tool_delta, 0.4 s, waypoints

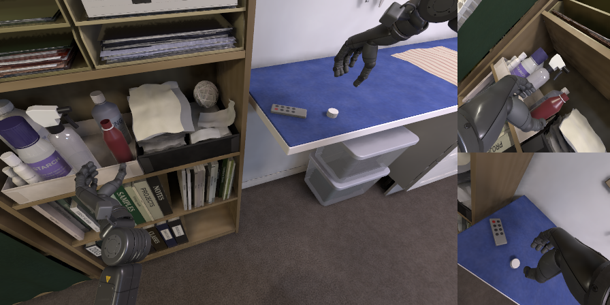R 319 267 530, 0 100 0, -43 0 90, 46, tips 15 16 124, 21 77 125, 4 78 125, -12 78 122, -28 79 109. L -321 421 343, -4 0 100, 100 5 4, 64, tips 15 -7 124, 21 -86 125, 4 -86 125, -13 -87 122, -28 -88 109. Camera 556, 0 73 68, 100 0 0

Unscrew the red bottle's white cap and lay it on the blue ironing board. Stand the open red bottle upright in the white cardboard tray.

done
